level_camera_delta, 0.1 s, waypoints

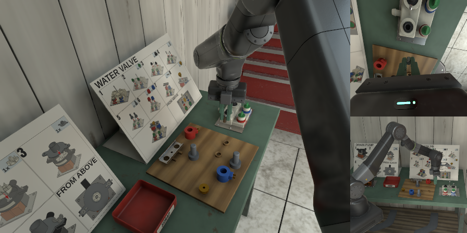R 131 508 633, 0 100 0, 97 0 -25, 10. Camera 596, -4 62 78, 100 7 0

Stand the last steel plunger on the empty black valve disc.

R523493570500500499490
